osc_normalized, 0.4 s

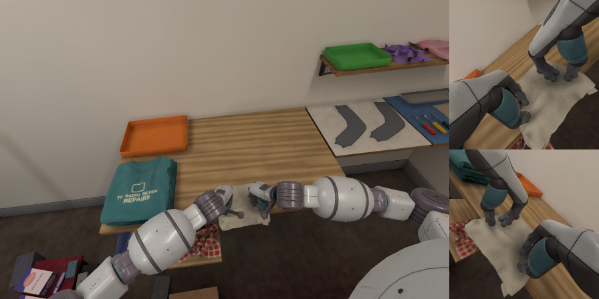R 684 -5 802, 4 0 -100, 94 33 4, 14, tips 22 41 153, 30 75 155, 6 75 155. L 704 126 802, 4 -1 -100, -93 37 -4, 14, tips 21 -41 153, 30 -76 154, 6 -75 154. Base. Camera 196 188 1660, 70 -10 -71, -21 -98 -6

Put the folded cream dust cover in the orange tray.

[-0.002, 0.004, 0.001, 0.000, 0.000, 0.000, 0.71, 0.000, 0.000, 0.000, 0.000, 0.000, 0.000, 0.000, 0.000, 0.000, -0.008, 0.004, 0.000, 0.000, 0.000, 0.000, 0.70, 0.000, 0.000, 0.000, 0.000, 0.000, 0.000, 0.000, 0.000, 0.000, 0.000, 0.000, 0.000]
